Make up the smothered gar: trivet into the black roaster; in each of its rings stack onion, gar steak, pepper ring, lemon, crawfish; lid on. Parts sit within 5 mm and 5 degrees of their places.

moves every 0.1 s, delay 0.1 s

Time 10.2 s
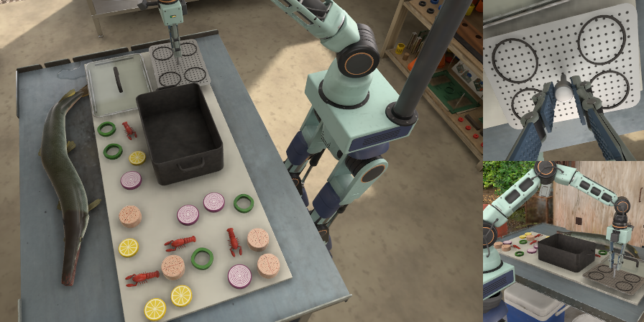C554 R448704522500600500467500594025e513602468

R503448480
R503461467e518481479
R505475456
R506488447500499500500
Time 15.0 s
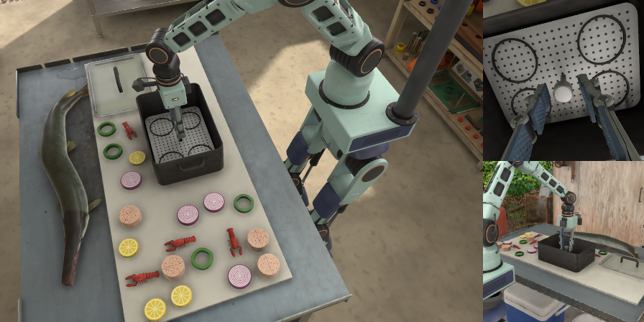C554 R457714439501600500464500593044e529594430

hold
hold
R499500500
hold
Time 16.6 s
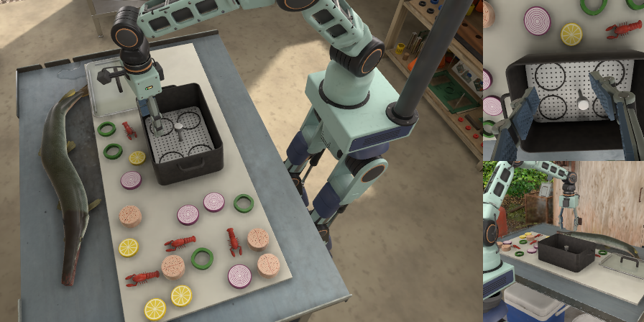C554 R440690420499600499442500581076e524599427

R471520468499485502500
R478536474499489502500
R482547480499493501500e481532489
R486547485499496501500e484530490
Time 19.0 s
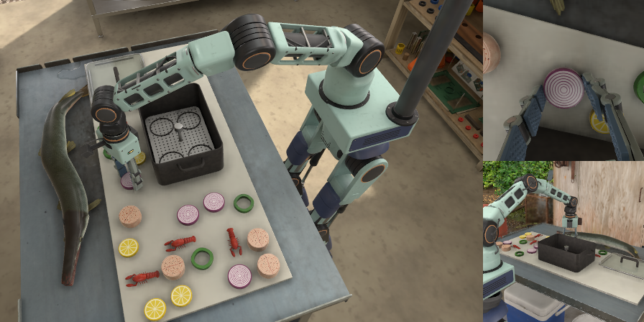C554 R425729403497600497425500566056e508625421

R504463502
R508453504
R511448506500499499500e517471504
R515450509500498499500e519470504
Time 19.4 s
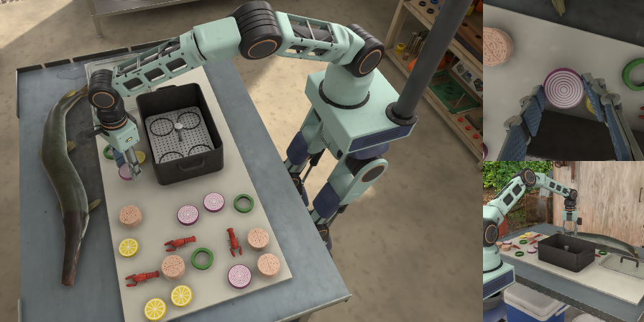C554 R427712404496600497425500566056e513614422

R523460513500496499500
R532473517500495500500
R540487522500494500500
R544498523501493499500
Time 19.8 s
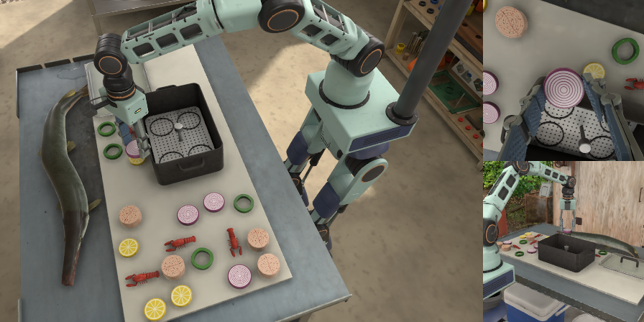C554 R438697411496600496421500561056e526598427

R537505520501494499500
R526508514
R513506507
R504502502
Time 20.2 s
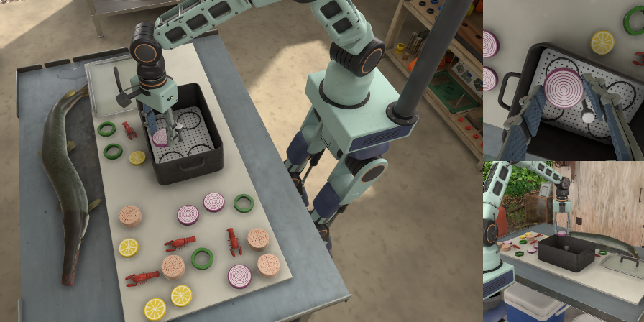C554 R452698419497600496417499556056e534590430

hold
R500501500500500499500
hold
R500502500
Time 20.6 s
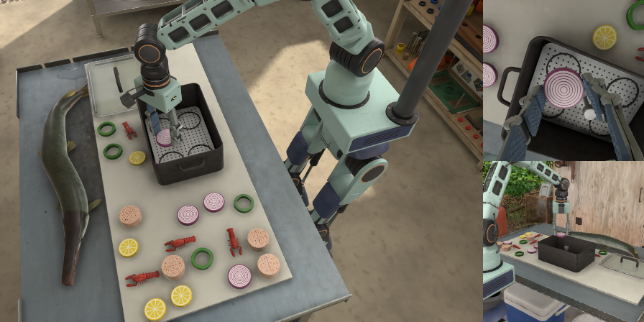C554 R453699419498600496417500555056e533590430

R500510500
R500522499
R499535499
R499542499e486516490
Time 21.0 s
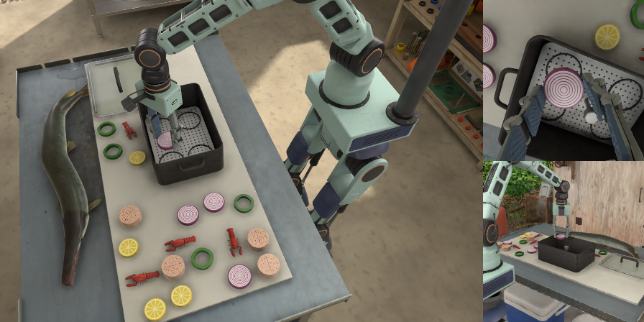C554 R453705418498600496417500556056e530593429

R500541499
R501535499
R500524500
R500515501500500501513
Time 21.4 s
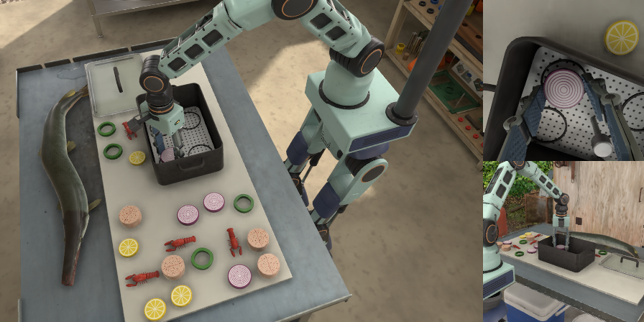C554 R453722418498600496417500555056e525600426

R500507500
R500503499
R500501500
hold
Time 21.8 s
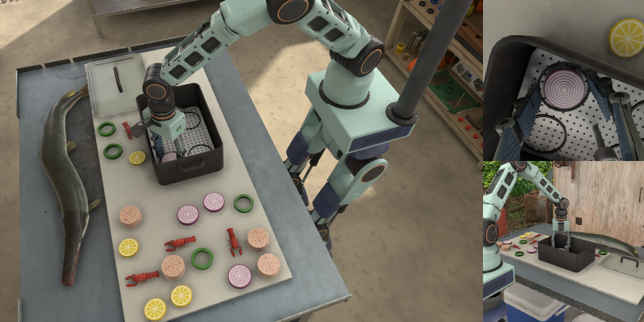C554 R452725418497600496417500555069e524600426

hold
hold
hold
hold
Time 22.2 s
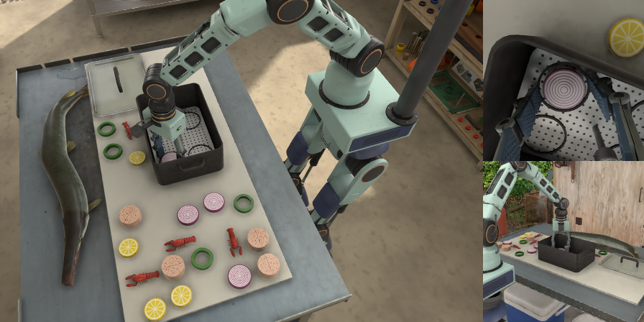C554 R452725418497600496417500556069e524600426

R500490500
R500477500
R500461500
R500451500
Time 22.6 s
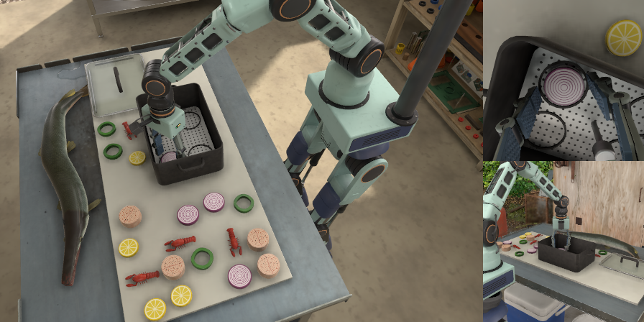C554 R453718418497600496417500556069e528596427

R500445500
R502447498500500499506e519484505
R511458489
R521471478501500499500
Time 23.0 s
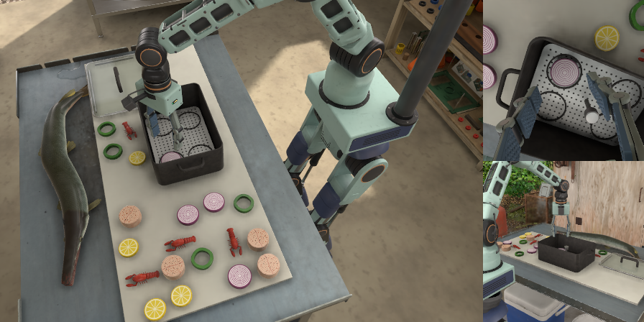C554 R453696418497600496417500556074e537589430

R531485469
R537496463502500499500
R539502461502500498500
R538506461
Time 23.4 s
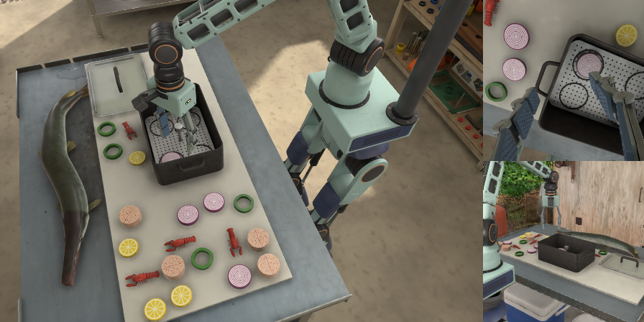C554 R467690403498600498417499556075e547584428

R533518467501499499500
R526533474501499499500
R520544479e498512478
R516547483500500499500
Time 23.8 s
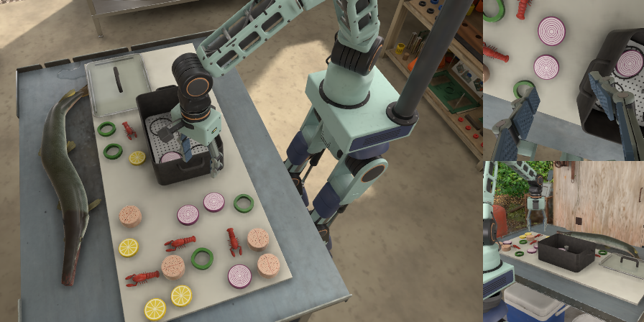C554 R480700390499600500416500555075e550586421

R513540488
R508529492
R504515495
hold
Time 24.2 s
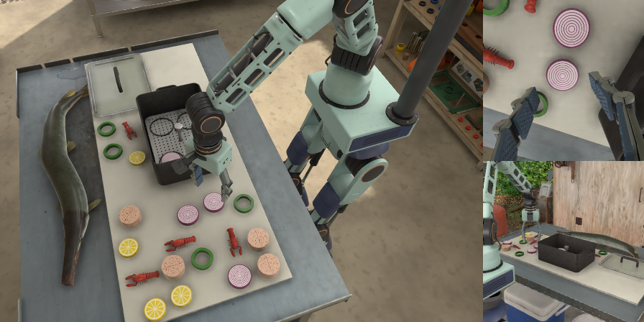C554 R485716385500600500416500555075e548591415

R500500500
hold
R500501501
R500509501
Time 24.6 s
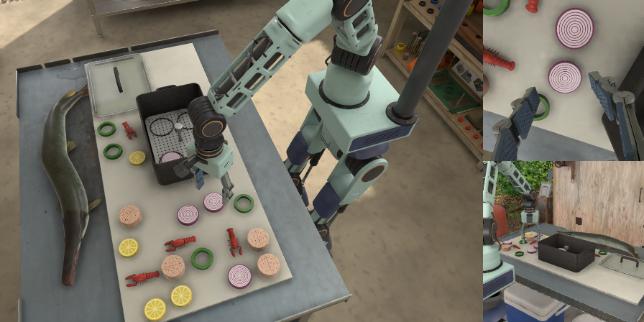C554 R485716385500600500416500555075e547591415

R499517501
R499523501
R500524501
R500519501
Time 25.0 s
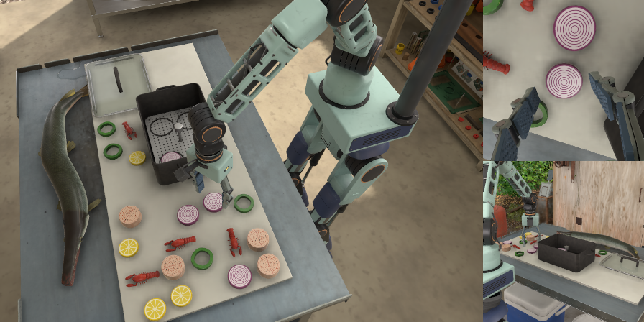C554 R485724386500600500416500555075e544595412

R500513500500500500479
R500506499
R500503500
hold
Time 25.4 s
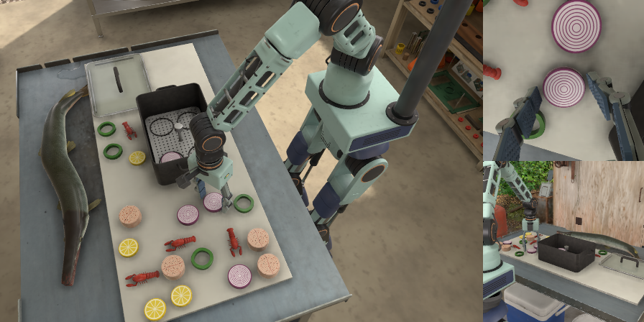C554 R485729385500600500416500555059e542596411

hold
hold
hold
R500491500
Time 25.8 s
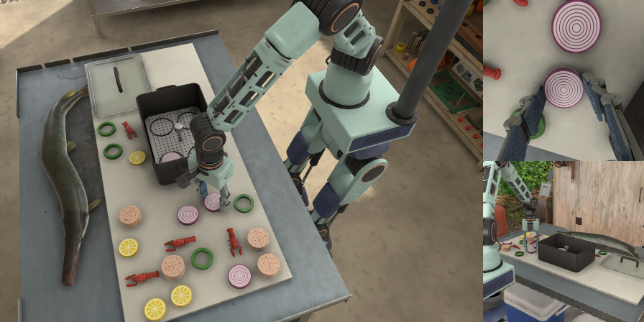C554 R485729386500600500416500555056e542596411

R500480501
R499466504
R498456507
R496451511e517480520
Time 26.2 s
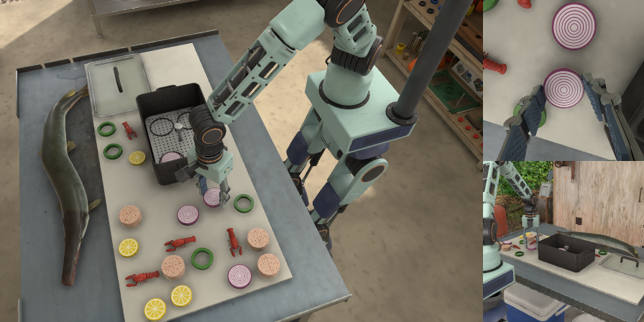C554 R485718387500600500416500555056e547590417

R495453516e516482520
R493460526
R490469536
R487483544
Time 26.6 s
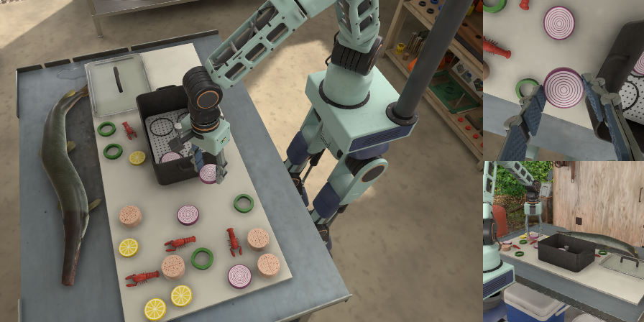C554 R482699396500600500416500555056e552583427

R486495548
R486501548
R487503546
R489505538
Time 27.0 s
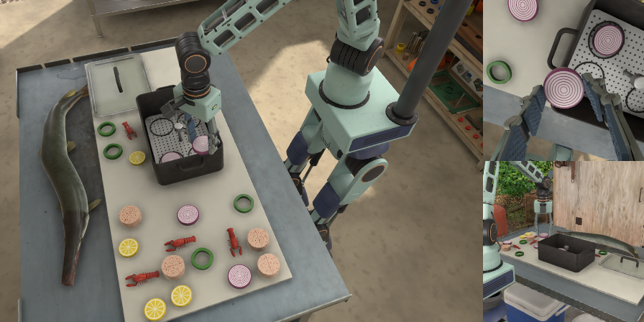C554 R476697416500600500416500555056e549581434

R492507526
R496505513
R499502504
hold
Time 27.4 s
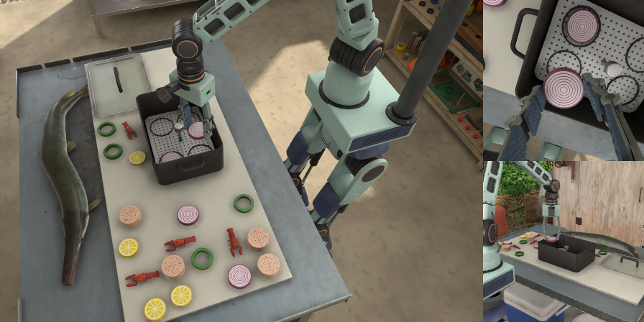C554 R473699426500600500416500555056e547581436

R500500500
R500502500
R499511499
R499522499
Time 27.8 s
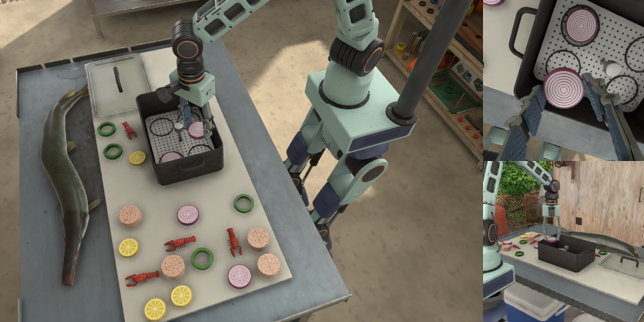C554 R473700426500600500416500555056e546582435

R499535498e485512486
R500541498
R500541499
R499535500
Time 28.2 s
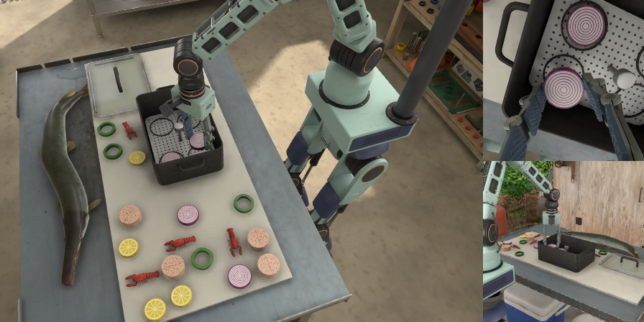C554 R473715425500600500416500555056e538588430

R500524500
R501515500500500500513
R500507500
R500503500
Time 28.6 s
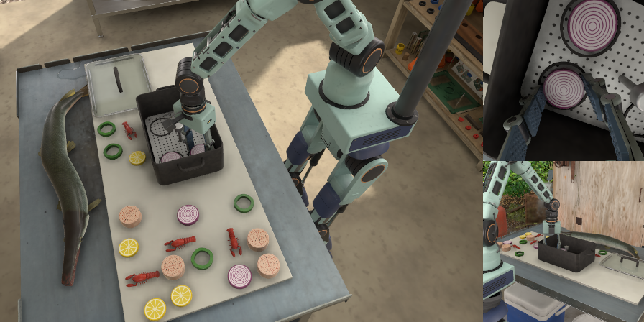C554 R473725425501600500416500555060e534591428

hold
hold
hold
hold
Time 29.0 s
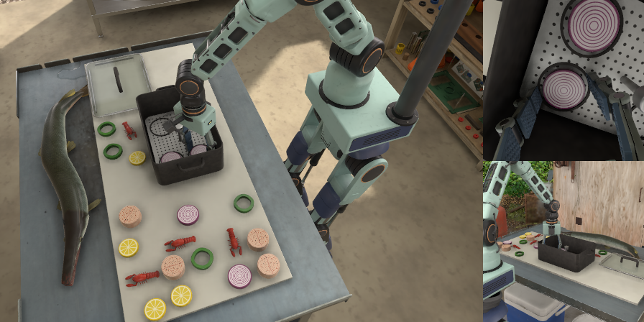C554 R473725425500600500416500555069e534591428

R500491500
R500480500
R500466500
R500456499
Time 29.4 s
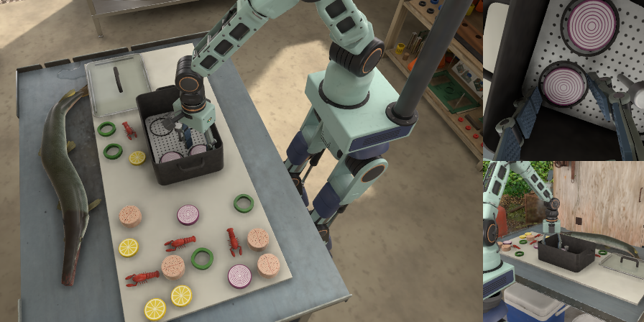C554 R473719425500600500416500555069e538588430

R500451498
R499453493500500500507e522487508
R497464478e515495498
R496478462e505502489
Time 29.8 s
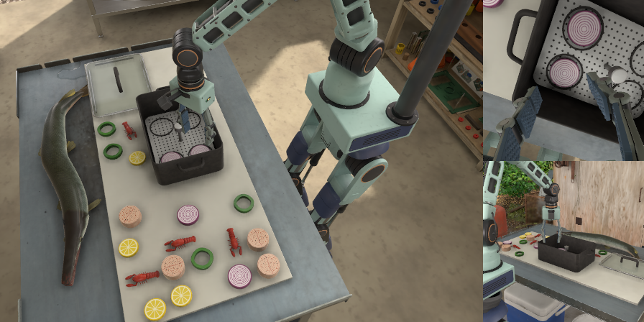C554 R473699423500600500417500555071e548582433

R495491452e498508482
R494498449e494511477
R494501449e493514476
R495504450
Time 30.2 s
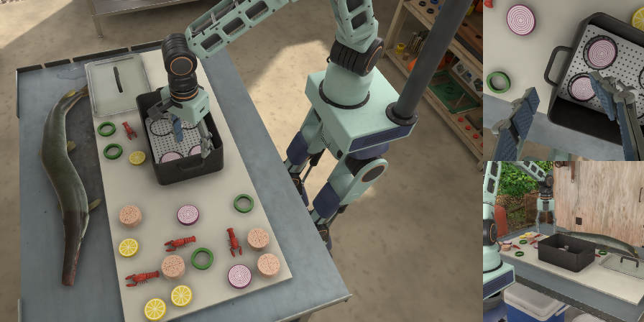C554 R471695402500600501416500555076e546587424

R496514454
R495525459
R496535466
R497539472
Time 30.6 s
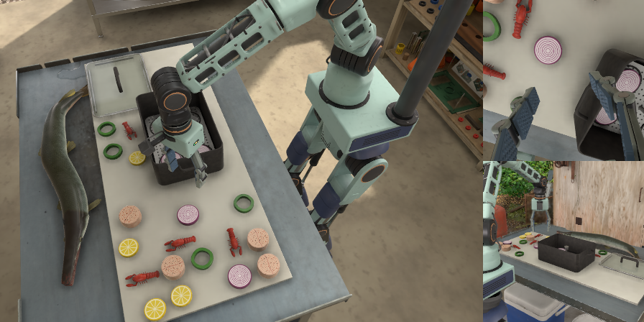C554 R469703383501600501416500555076e540596414

R498533480
R498524487
R499512494
R500504498
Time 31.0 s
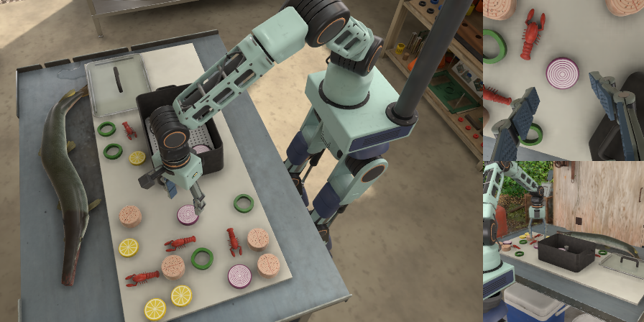C554 R468716375501600501416500555076e537602409

hold
hold
R500509500
R500518501
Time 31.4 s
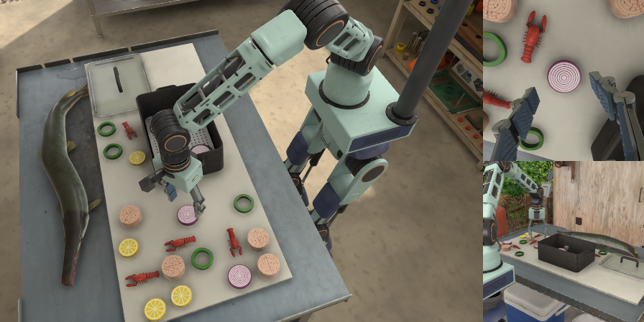C554 R468716375500600500416500555076e537603408

R500524501
R500524500e496511492
R500519500
R500513500500500500478
